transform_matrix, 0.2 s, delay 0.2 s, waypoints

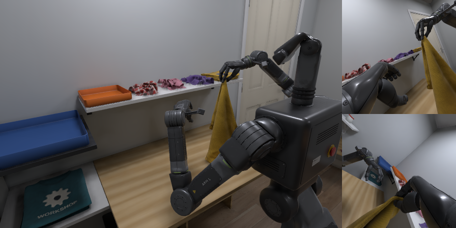R 427 -70 1289, 31 46 -83, 22 82 53, 0, tips 14 36 125, 20 49 125, 4 49 126, -13 47 122, -28 49 109. L 413 160 1155, 36 -64 -68, -65 35 -68, 56, tips 15 -11 124, 21 -82 125, 4 -82 125, -12 -82 122, -27 -84 109. Base. Camera -305 694 1493, 81 -47 -35, -52 -85 -5
right matrix: -0.925 0.216 0.313 0.427 0.346 0.821 0.455 -0.070 -0.158 0.529 -0.834 1.289; gripper: 0.000; thumb: 0.014 0.036 0.125; index: 0.020 0.049 0.125; middle: 0.004 0.049 0.126; ring: -0.013 0.047 0.122; little: -0.028 0.049 0.109
left matrix: -0.672 -0.646 0.363 0.413 -0.684 0.353 -0.638 0.160 0.284 -0.677 -0.679 1.155; gripper: 0.056; thumb: 0.015 -0.011 0.124; index: 0.021 -0.082 0.125; middle: 0.004 -0.082 0.125; ring: -0.012 -0.082 0.122; little: -0.027 -0.084 0.109
base: 0.000 0.000 0.000

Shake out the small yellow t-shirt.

right matrix: -0.914 0.009 0.405 0.424 0.191 0.890 0.413 -0.071 -0.357 0.455 -0.816 1.315; thumb: 0.017 0.057 0.117; index: 0.020 0.037 0.121; middle: 0.005 0.043 0.123; ring: -0.013 0.048 0.122
left matrix: -0.662 -0.667 0.343 0.414 -0.668 0.317 -0.673 0.172 0.340 -0.674 -0.656 1.152; index: 0.021 -0.083 0.125; middle: 0.004 -0.081 0.126; little: -0.027 -0.085 0.109
